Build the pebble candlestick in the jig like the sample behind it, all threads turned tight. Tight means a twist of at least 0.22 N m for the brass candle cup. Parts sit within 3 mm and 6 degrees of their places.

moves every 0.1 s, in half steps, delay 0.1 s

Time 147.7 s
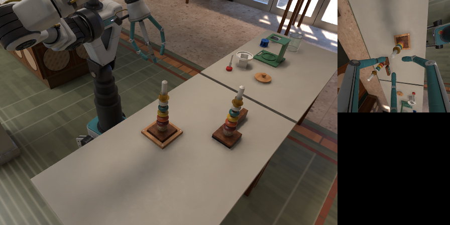C542 R495613450533594489487516598056t500466699i530517699m470517699e406567403

hold
hold
hold
hold
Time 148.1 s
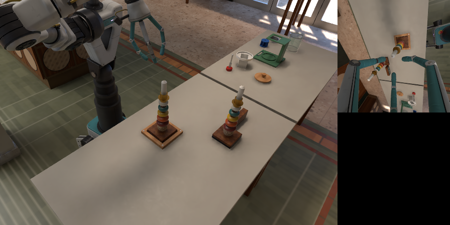C542 R495613450533594489487516598056t500466699i530517699m470517699e406567403

hold
hold
hold
hold
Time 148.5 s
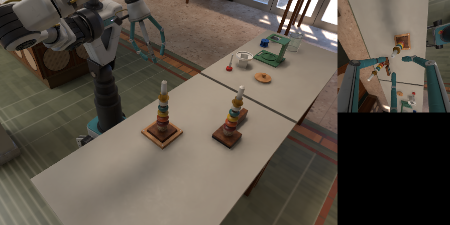C542 R495613450533594489487516598056t500466699i530517699m470517699e406567403

hold
hold
hold
hold
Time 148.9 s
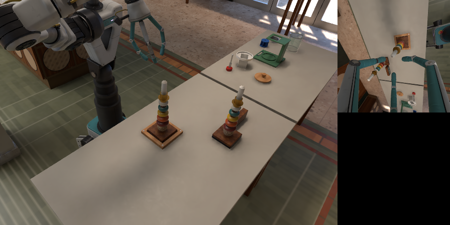C542 R495613450533594489487516598056t500466699i530517699m470517699e406567403

hold
hold
hold
hold
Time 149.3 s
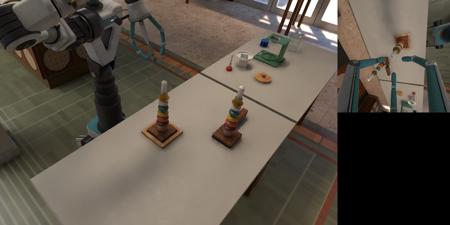C542 R495613450533594489487516598056t500466699i530517699m470517699e406567403

done
